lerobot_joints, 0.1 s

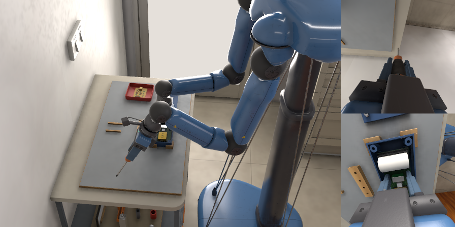R joints -18 0 95 0 -95 112, 422 -103 35, 0 0 -100, -100 7 0, 44. L joints 6 6 123 0 -100 167, 529 262 247, 48 5 -88, 10 99 11, 33. Torso joints 766. Base. Camera 376 1392 1468, 1 -74 -67, -100 -1 0
{"right_j1.pos": -18.3, "right_j2.pos": 0.4, "right_j3.pos": 94.7, "right_j4.pos": -0.1, "right_j5.pos": -95.0, "right_j6.pos": 112.5, "right_grip.pos": 47, "left_j1.pos": 5.9, "left_j2.pos": 5.9, "left_j3.pos": 123.1, "left_j4.pos": 0.0, "left_j5.pos": -100.2, "left_j6.pos": 166.6, "left_grip.pos": 35, "t1.pos": 765.7, "forward.pos": 0.0, "left.pos": 0.0, "turn_left.pos": 0.0}

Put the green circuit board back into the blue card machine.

{"right_j1.pos": -18.3, "right_j2.pos": 0.4, "right_j3.pos": 95.6, "right_j4.pos": -0.1, "right_j5.pos": -95.9, "right_j6.pos": 112.5, "right_grip.pos": 47, "left_j1.pos": 5.8, "left_j2.pos": 5.8, "left_j3.pos": 123.2, "left_j4.pos": 0.0, "left_j5.pos": -100.2, "left_j6.pos": 166.6, "left_grip.pos": 0, "t1.pos": 765.8, "forward.pos": 0.1, "left.pos": -0.1, "turn_left.pos": 0.0}
